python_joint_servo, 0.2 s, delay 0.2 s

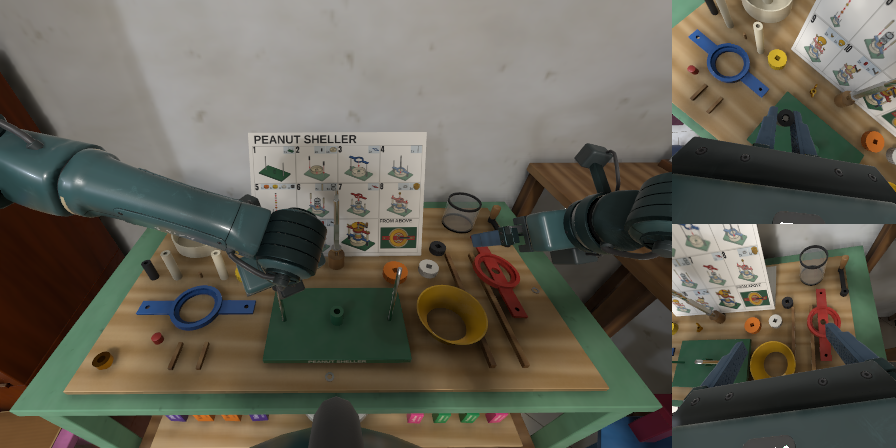R joints 89 81 -89 132 -121 59 49, 461 -285 235, 67 13 -73, 19 -98 0, 110. L joints 101 23 -110 120 -117 93 128, 434 103 169, 50 28 -82, 48 -88 0, 19. Torso joints 372. Base. Head 0 40. Camera 114 0 550, 77 0 -64, 0 -100 0
right.servo_j([1.556, 1.416, -1.552, 2.306, -2.105, 1.029, 0.854])
right.gripper.move(0.110)
left.servo_j([1.758, 0.393, -1.918, 2.098, -2.044, 1.619, 2.240])
left.gripper.move(0.019)
torso.move(0.372)
base.move(0.000, 0.000, 0.000)
head.move(0.001, 0.698)

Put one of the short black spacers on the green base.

right.servo_j([1.542, 1.417, -1.562, 2.306, -2.127, 1.015, 0.863])
left.servo_j([1.598, 0.353, -2.036, 2.025, -2.234, 1.542, 2.317])
left.gripper.move(0.015)
torso.move(0.378)
head.move(0.002, 0.699)
